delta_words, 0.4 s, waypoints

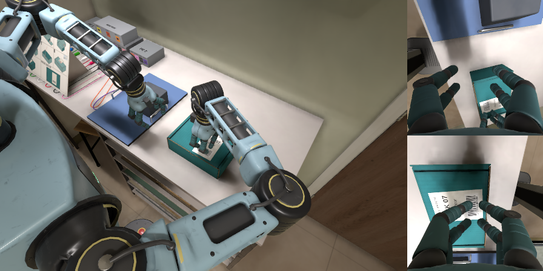R 23 606 421, 0 100 -1, -57 -1 -82, 9, tips 19 -11 131, 19 14 131, -19 12 132, -19 -15 131. L -162 568 515, 15 98 15, 68 -21 70, 58, tips 19 37 131, 19 -37 131, -19 -37 131, -19 37 131. Base. Camera 1591, 3 80 61, 100 -3 0

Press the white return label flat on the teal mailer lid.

R down 29 tipaway 0 close 9t500507500i500492500m500493500r500508500 L right 0t500500500i500500500m500500500r500500500 B500500500
